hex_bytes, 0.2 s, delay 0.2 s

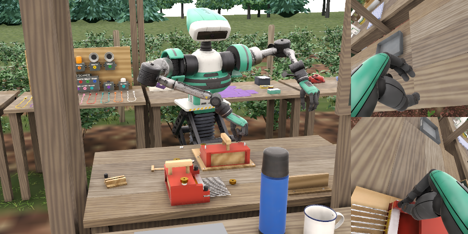R 281 585 1620, 2 100 0, 99 -2 -11, 0, tips 15 37 125, 17 49 125, 7 43 74, -10 40 66, -21 39 60. L 663 497 1822, 1 100 1, -44 0 90, 32, tips 15 -23 124, 24 -70 126, 6 -70 125, -10 -40 66, -21 -39 59. Base. Camera 1505, -1 28 96, 100 3 0

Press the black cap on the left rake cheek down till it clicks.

80B80185C800800800FEA800800800800800800800800800800800800800800800800800800800800800AB3800800800800800800800800800800800800800800800800800800
